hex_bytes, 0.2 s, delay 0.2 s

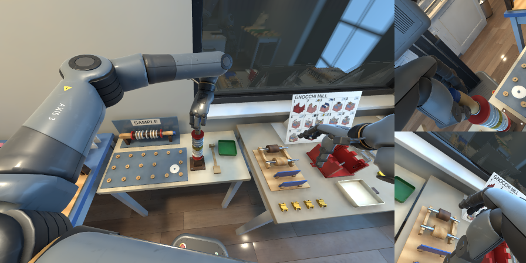R 398 376 268, 0 100 0, 15 0 99, 96, tips 17 -13 122, 29 106 123, 6 107 125, -18 107 121. L 0 385 402, 0 100 0, 31 0 95, 19, tips 16 -28 123, 25 -63 125, 6 -64 124, -13 -40 64. Head 8 47. Camera 715, 0 73 68, 100 0 0

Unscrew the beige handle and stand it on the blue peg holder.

8008008008008008000008008008008008008008008008008008008007FB7FB7FF7FA7FE272F628008008008008008008008008007FF8007EA800800
